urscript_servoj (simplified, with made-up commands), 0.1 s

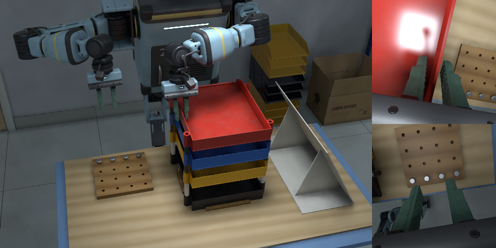R joints 107 77 -76 133 -92 92 -127, 377 -332 290, 25 1 -97, 5 -100 0, 32. L joints 121 -6 -96 73 92 -84 78, 501 -105 295, 26 0 -97, 0 -100 0, 20. Torso joints 479. Base. Camera 1755 -390 1240, -77 19 -60, 23 97 0
right: servoj([1.8678, 1.3517, -1.3236, 2.3256, -1.5975, 1.6027, -2.2198])
right: rq_move(182)
left: servoj([2.1187, -0.0986, -1.6795, 1.2704, 1.6084, -1.4639, 1.3643])
left: rq_move(209)
set_torso([0.479])
set_base([0.000, 0.000, 0.0000])

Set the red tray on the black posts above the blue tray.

left: servoj([2.1193, -0.1023, -1.6808, 1.2667, 1.6100, -1.4677, 1.3624])
left: rq_move(186)
